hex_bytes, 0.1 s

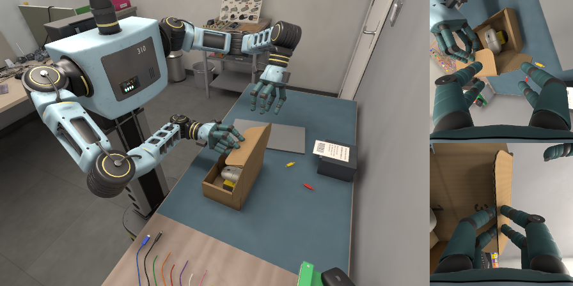R 46 481 522, 88 -1 -47, -1 -100 0, 0, tips 19 -8 131, 19 5 129, -19 5 130, -19 -8 131. L 140 423 621, -25 89 -39, 71 44 55, 59, tips 19 38 131, 19 -37 131, -19 -37 131, -19 38 131. Base. Camera 1467, -4 67 74, 100 6 0

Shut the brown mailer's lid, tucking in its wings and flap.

800800800800800800FF780080080080080E80E80080080080080080079280C89F80380A844788800800800800800800800800800800800800800800800
